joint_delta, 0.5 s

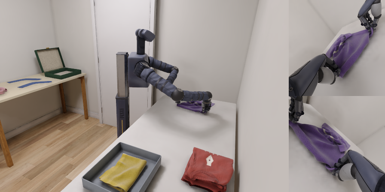R joints 62 34 -76 68 101 -49 -51, 616 -122 34, 3 8 -100, 34 94 9, 0, tips 15 37 125, 22 51 126, 2 49 126, -12 47 122, -28 49 109. L joints 72 7 -113 113 34 -113 141, 408 22 40, 16 8 -98, -85 -49 -18, 0, tips 16 -50 120, 21 -56 126, 4 -52 124, -13 -49 122, -28 -51 109. Torso joints 707. Base. Camera 109 -1624 742, -1 93 -36, 100 2 2

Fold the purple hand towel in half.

R484520520520511528505500t504535483i498481491m502490495r500500500l500500500 L485540525480522546489500t503482490i499518492m500505497r500500500l500500500
